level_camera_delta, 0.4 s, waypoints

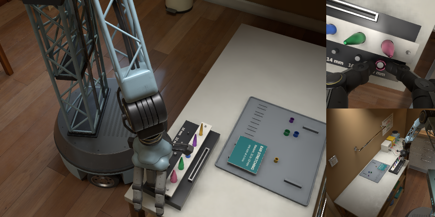R -14 831 487, 11 99 0, -26 2 -97, 15, tips 0 -21 176, 30 106 171, 0 18 178, -30 106 171. Base. Camera 881, 0 75 66, 100 0 0

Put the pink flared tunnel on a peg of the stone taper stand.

R500498500500500500502t500499500i500500499m500501500r500500499 B500500500
